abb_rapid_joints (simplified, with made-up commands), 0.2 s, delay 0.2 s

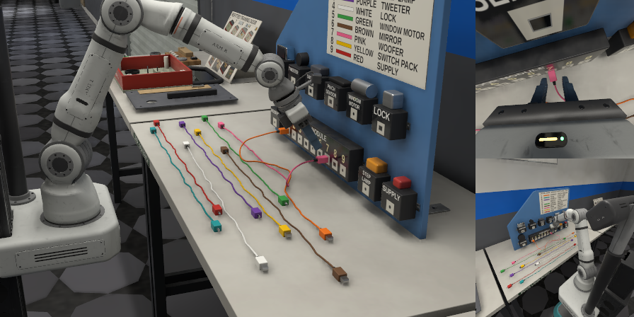R joints 18 20 98 7 30 -12, 668 -181 112, 52 -10 -85, -19 -98 0, 30. Torso joints 365. Base. Camera 36 -1516 604, 29 90 -34, 95 -31 -1
MoveAbsJ [17.8,20.5,98.3,7.1,29.9,-12.2], v10, fine, tool0;
g_MoveTo 29.9;
Set_torso [365.3];
Set_base [0.0,0.0,0.0];

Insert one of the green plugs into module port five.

MoveAbsJ [16.8,15.9,100.3,-11.5,33.5,20.1], v400, fine, tool0;
g_MoveTo 30.4;
